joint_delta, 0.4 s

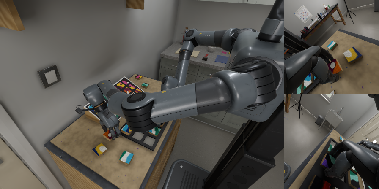R joints 74 44 -112 119 29 -15 36, 351 82 48, 0 11 -99, -1 99 11, 49, tips 16 14 123, 27 80 124, 6 80 125, -14 43 56. L joints 60 49 -73 72 97 -105 -154, 531 299 56, 1 -2 -100, 99 -14 1, 45, tips 17 -15 123, 26 -76 125, 6 -76 125, -13 -40 58. Torso joints 783. Base. Camera 186 631 645, 37 -71 -60, -88 -48 3

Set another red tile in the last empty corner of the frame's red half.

R567515483537545496508507t500496500i500503500m500503500r500498506 L512508526532582515664485t501487498i499506499m500508498r500499499 T499 B500500500
